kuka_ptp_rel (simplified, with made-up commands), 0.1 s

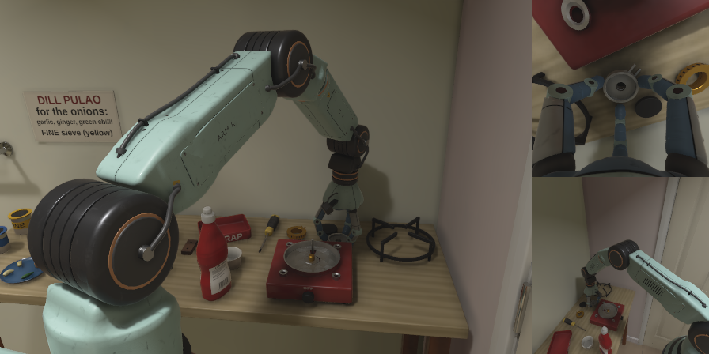R joints 16 57 69 6 49 -65, 575 -165 22, -3 5 -100, 70 71 2, 53, tips 0 -34 147, 30 18 147, -30 17 147. Torso joints 286. Base. Camera -361 -308 598, 87 30 -40, 31 -95 -5

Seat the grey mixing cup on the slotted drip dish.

GRIP(45.3)
SET_thumb({thumb_x 0.0, thumb_y -7.2, thumb_z 0.1})
SET_index({index_x 5.0, index_y 2.6, index_z 0.2})
SET_middle({middle_x -5.2, middle_y 3.8, middle_z 0.0})
